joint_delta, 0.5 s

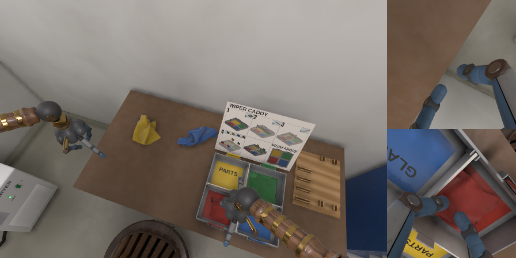R joints 76 79 -136 117 55 -57 -34, 434 -397 76, 1 0 -100, 1 100 0, 18, tips 0 -19 179, 146 0 157, 0 19 179, -146 0 158. L joints 82 69 -116 116 59 -78 27, 498 401 147, -1 0 -100, -97 25 1, 30, tips 0 25 179, 146 0 157, 0 -25 179, -144 0 159. Torso joints 590. Base. Camera 257 -259 1090, 45 15 -88, 31 -95 0

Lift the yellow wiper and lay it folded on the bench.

R506533524542526481506526t500487500i501500499m500513500r500500500 L500500500500500500500501t500500500i500500500m500500500r497500498 B500500500
